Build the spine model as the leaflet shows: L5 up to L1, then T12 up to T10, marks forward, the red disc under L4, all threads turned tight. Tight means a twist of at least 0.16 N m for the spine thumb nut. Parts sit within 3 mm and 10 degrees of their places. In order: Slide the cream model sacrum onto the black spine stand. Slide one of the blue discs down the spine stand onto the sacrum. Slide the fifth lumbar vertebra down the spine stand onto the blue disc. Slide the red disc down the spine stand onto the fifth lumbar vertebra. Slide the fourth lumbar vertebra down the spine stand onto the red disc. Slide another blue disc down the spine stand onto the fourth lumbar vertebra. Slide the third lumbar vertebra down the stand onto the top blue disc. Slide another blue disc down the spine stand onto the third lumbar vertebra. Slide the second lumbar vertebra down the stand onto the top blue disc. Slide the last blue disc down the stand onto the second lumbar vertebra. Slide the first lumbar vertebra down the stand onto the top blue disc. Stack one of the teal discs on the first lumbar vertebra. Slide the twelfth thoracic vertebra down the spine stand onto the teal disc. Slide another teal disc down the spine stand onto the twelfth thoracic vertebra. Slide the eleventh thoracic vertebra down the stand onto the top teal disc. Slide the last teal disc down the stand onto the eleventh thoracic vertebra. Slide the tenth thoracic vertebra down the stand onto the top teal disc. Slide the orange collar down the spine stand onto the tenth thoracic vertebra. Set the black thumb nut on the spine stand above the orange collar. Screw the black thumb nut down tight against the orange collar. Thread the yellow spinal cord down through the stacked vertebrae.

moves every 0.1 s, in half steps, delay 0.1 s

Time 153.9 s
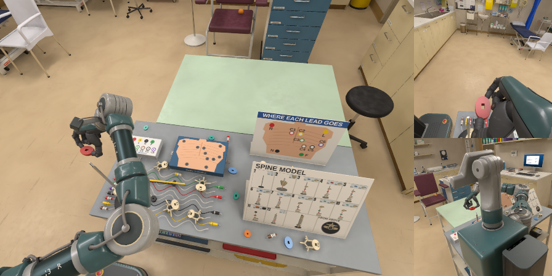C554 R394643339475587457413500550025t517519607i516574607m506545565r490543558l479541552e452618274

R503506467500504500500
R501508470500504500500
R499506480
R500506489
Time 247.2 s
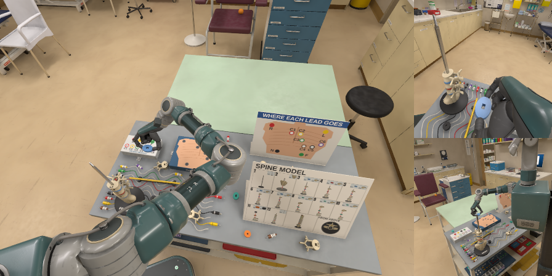C554 R427680365489587451403501522026t517519607i516575608m506545563r490542556l479542551e505633320

R411408453499502502500e490476520
R415410444
R418414437499502502500
R420420431
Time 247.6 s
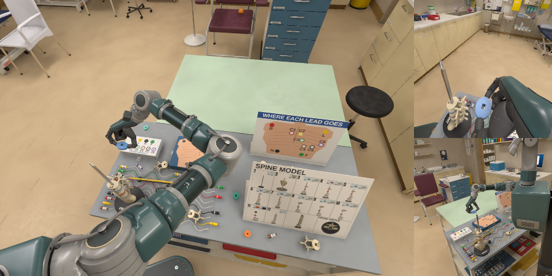C554 R409662355489587451403500523026t517519607i516575608m506545563r490542556l479542551e502629325

R425424429500502500500
R437436438500502500500
R448446447
R464462462
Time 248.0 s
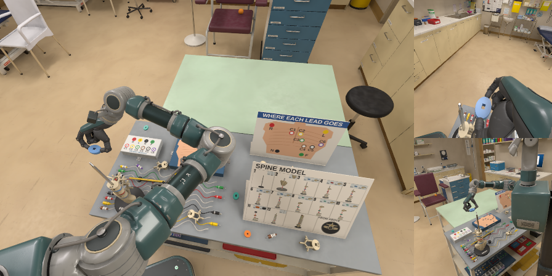C554 R395648343488587452403500525026t517519607i516575608m506545563r490542556l479542551e498626329

R474474472
R486488486
hold
hold
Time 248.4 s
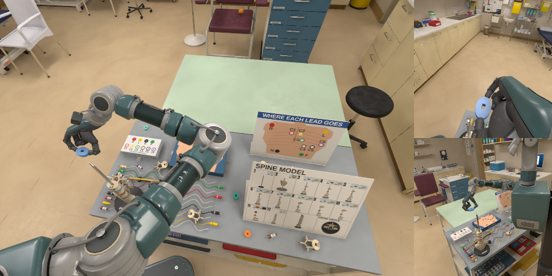C554 R391643338488587452403500525026t517519607i516575608m506545563r490542556l479542551e495624332

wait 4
R497500497
hold
hold
R499500497
R500500496
R503500493
R506500485
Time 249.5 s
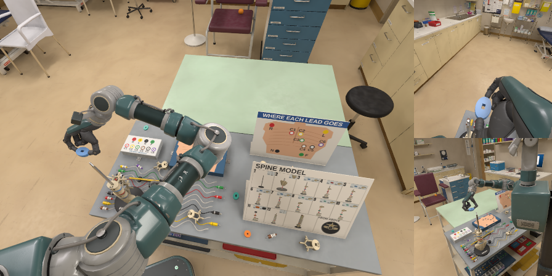C554 R391644338488587452403500525026t517519607i516575608m506545563r490542556l479542551e495625332

R513502477
R518504473500498500500
R518506471500496500500e524494484
R515506474
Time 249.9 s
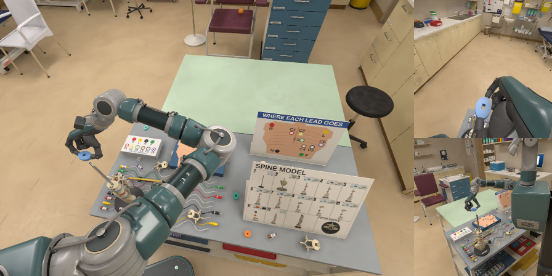C554 R394644334488587451403500524026t517519607i516575608m506545563r490542556l479542551e498625330

R509506482
R504506489t502508498
hold
hold
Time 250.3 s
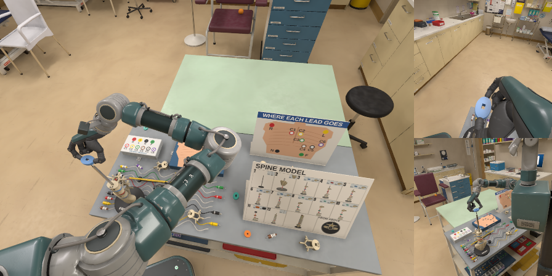C554 R396646331488587451403500523026t517519607i516575608m506545563r490542556l479542551e501624327

hold
hold
R497500497
R495502496
R497506497
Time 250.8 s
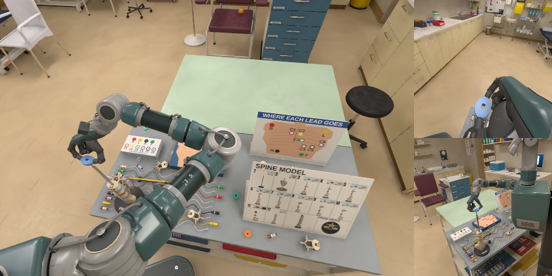C554 R396646331488587451403500523026t518519607i516575608m506545563r490542556l479542551e501624327

R497508497
R499510497
R500512496
R499512497
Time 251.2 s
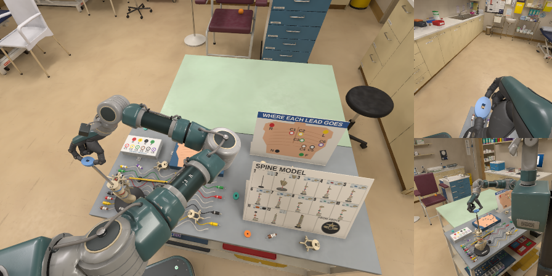C554 R396648331488586451403500523026t518519607i516575608m506545563r490542556l479542551e501624327

R497510497
hold
hold
Rt499508498i501492497
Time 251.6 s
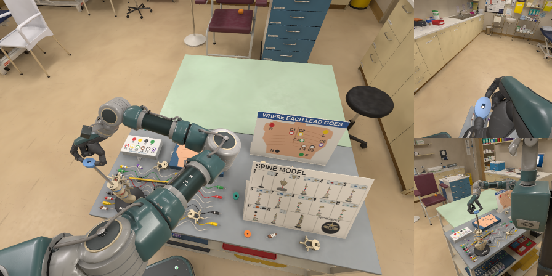C554 R396649331488586451403500523026t518519607i516575608m506545563r490542556l479542551e501625327

hold
R499502497
R499508497
R499518497
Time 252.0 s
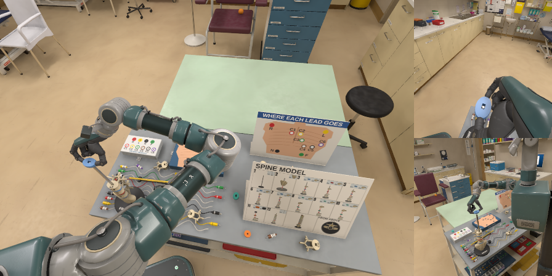C554 R396650331488587451403500523026t517519607i516575607m506545563r490542556l479542551e501625327

R499528497
R499542497
R499560497
R499580497
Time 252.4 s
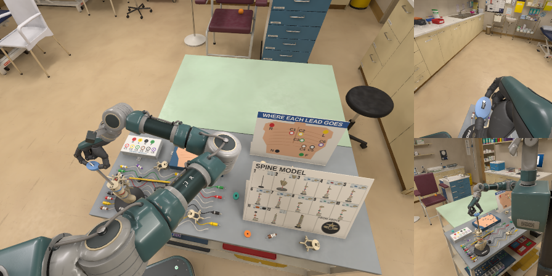C554 R396656331488586451403500523026t517519607i516575607m506545563r490542556l479542551e501627326

R499598497
R499606497e502532486
R499610497
R499600497
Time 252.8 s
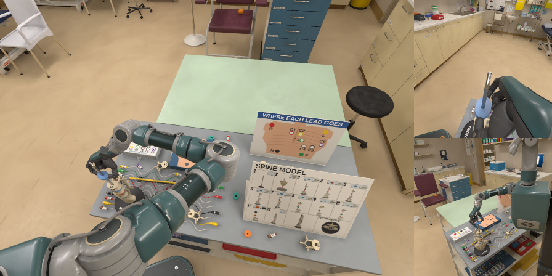C554 R396676331488586451403500523026t517519607i516575607m506545563r490542556l479542551e502634323

R499586497
R499560497
R499534497
R499514497
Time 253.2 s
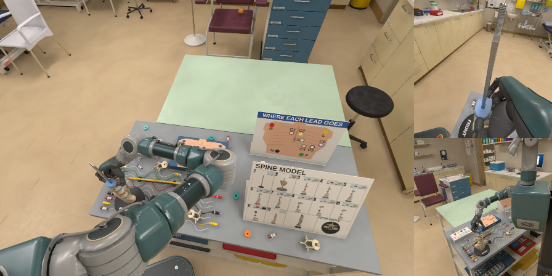C554 R396692331488586451403500523026t517519607i516575607m506545563r490542556l479542551e500641321

hold
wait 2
Rt500504499i500496499
R498498499t500500499i500499500
Rt500499500i500501500
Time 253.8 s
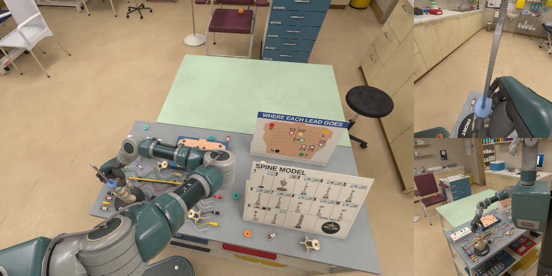C554 R396693331488586451403500523026t517519606i516575607m506545563r490542556l479542551e500641321

Rt499498501i500501500
Rt499498501i500502500
Rt499497502i499502501
Rt499495505i499505505m500499504r500500503l500500502
Rt498496504m500500506r500499504l500499503
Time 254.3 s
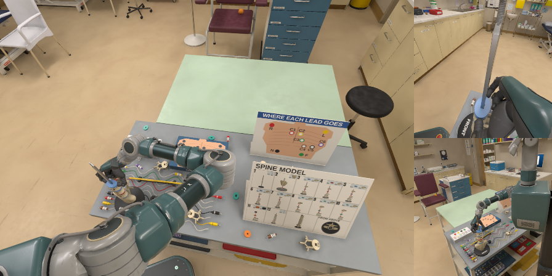C554 R396693331488586451403500523031t517516608i516578608m506545563r490542556l479542551e500641321

Rm500500506r500497504l501498506
Rm500500506r500499505
Rm500499505r500499504l500500503
Rr500501503l500500502
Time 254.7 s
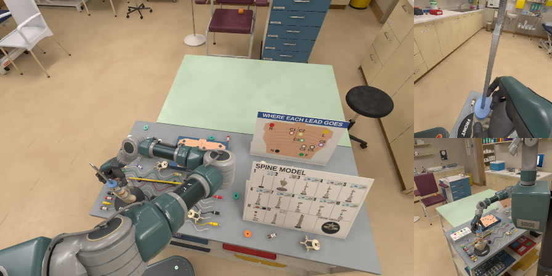C554 R396693331488586451403500523036t515512612i515582613m506544570r490540562l479540556e500641321

R500494500r500500502l500500502
R501488507m500500501r500500502
R504476521l500499501
R508464538
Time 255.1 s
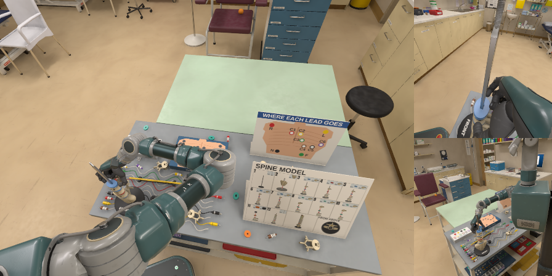C554 R396692332488586451403500523036t515512612i515582613m506544574r490540565l479540559e500641321

R511454548
R512452550
R511458543
R507470531
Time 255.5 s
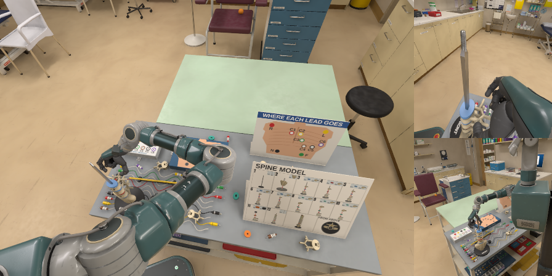C554 R398684341488586451403500523036t515512612i515582613m506544574r490540566l478539560e499638323

R504482517
R500492504
hold
hold
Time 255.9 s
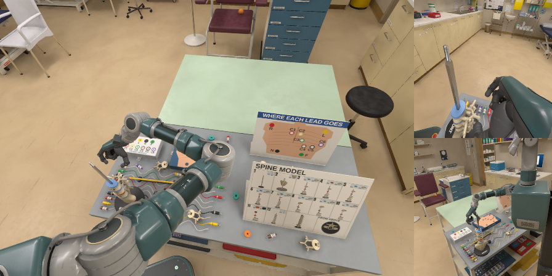C554 R399680346488586451403500523036t515512612i515582613m506544574r490540566l478539560e499636325

Rt500499501i500501502
Rt501495506i499506507
Rt501488511i499515511
Rt500481510i500519508
Rt500483505i501514503
hold
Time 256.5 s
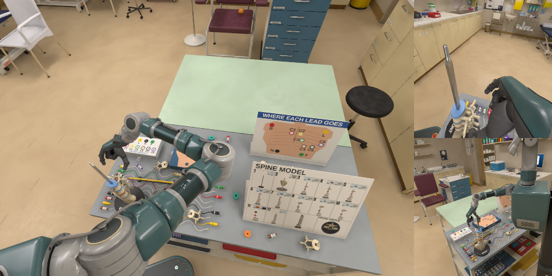C554 R399680346488586451403500523058t516499623i514599624m506544574r490540566l478539560e499636325

Rt500496499i501502500
hold
hold
R499488497500506500500t500509501i500495501
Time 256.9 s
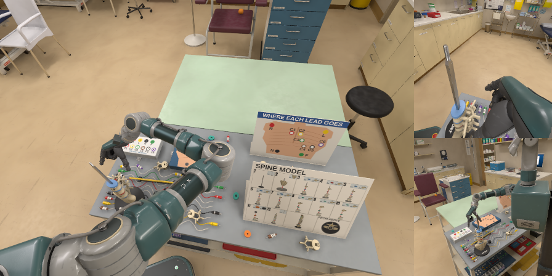C554 R399680346488586451403500523071t516488623i515605624m506544574r490540566l478539560e499636325

R499476497500514500500t500515501i500490501
R501458496500524500500t499514501i499488501e528472490
R503446497500532500500t499512500i499491499e536462486
R513434501500544500500t500512500i500490500
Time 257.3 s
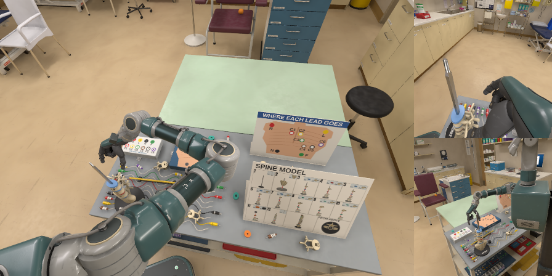C554 R399674346483586453406500535050t515503625i515592626m506544574r490540566l478539560e501634324

R522430505500554500500t500505500i500489500
R539434511500562500500t500504500i500496500
R551444518500566500500t500503500i500496500
R568462529500568500500i500497500
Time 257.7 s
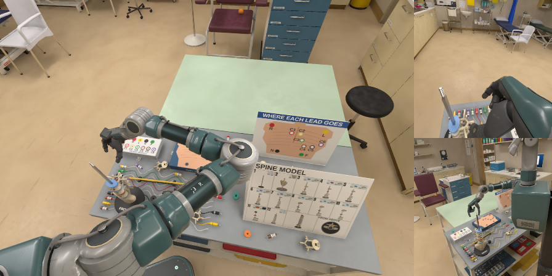C554 R405661349466587463427500568037t515512625i515582626m506544574r490540566l478539560e512624317

R580476537500568500500t500499500i500498500
R586486539497564501500t500505499i501493499m500500499r500500499l500500499
R584490538499560502500t500501500i500498500m500499500r500500501l501500500
R571492533500552500500t500506500i500494500m500500499r500500499l501500499
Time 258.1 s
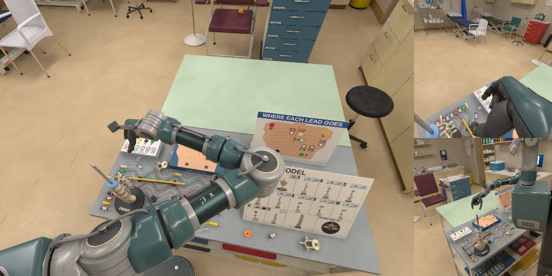C554 R421656358453586482465500594030t515515624i515576625m506544574r490540565l478539559e523614304

R556492527500542500500t500499500i500503500m500500501r500500501l500500501
R538492518500530500500
R526494510500518500500
R512496503498510499500
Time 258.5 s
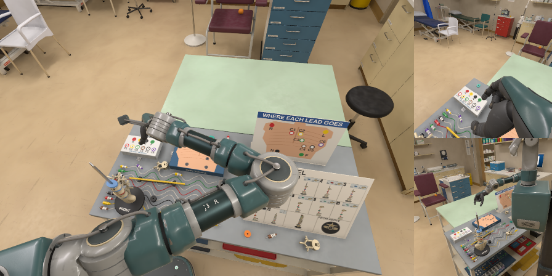C554 R432655364450586496491500600031t515515624i515578625m506543574r490540566l478539560e528609297

hold
R497498497501500498500
hold
hold
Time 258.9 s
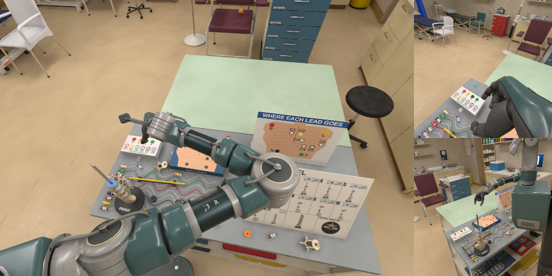C554 R433654365450587497494500600031t515515624i515579625m506543575r490540566l478539560e528609296

R497500497
B498499501
B494496503
B489492505
B485489507
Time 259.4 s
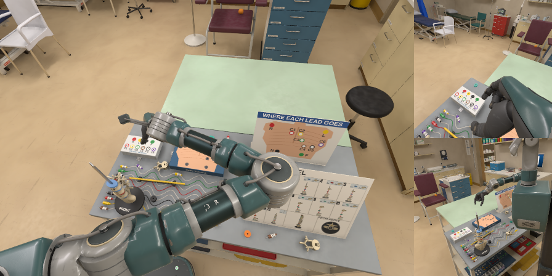C554 R433654364450587497493500600031t515515624i515579625m506543575r490540566l478539560e528609296

B480486509
B476482512
B472479514
B469476515
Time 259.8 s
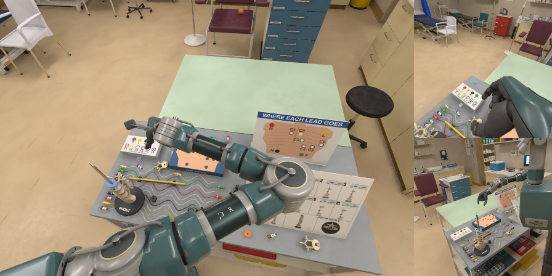C554 R438654358450587495490500600031t515515624i515579625m506543575r490540566l478539560e535608293

B465474517
B461471519
B457469521
B454466522
